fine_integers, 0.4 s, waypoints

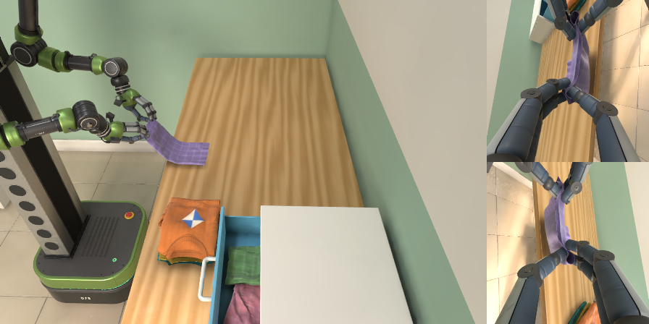R 392 -16 916, 76 48 -45, 52 -3 85, 0, tips 0 -7 146, 12 5 148, -12 3 147. L 395 87 915, 75 -48 -45, -52 -2 -85, 0, tips 0 6 146, 12 -5 147, -12 -4 147. Base. Camera 804 -1090 1765, -3 74 -67, 100 3 -1
39212,-1560,91566,14652,19040,13930,0,0,-678,14630,1151,483,14781,-1151,347,14724,39466,8739,91503,-14636,19077,-13958,0,0,610,14603,1151,-468,14743,-1152,-425,14694,0,0,0

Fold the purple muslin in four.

39096,-1562,91730,14643,19041,13949,0,0,1928,13107,1152,-1758,13637,-1151,-1667,13631,39339,8716,91661,-14665,19172,-13931,0,0,-1855,13095,1152,1559,13637,-1152,1454,13684,-16,1,0
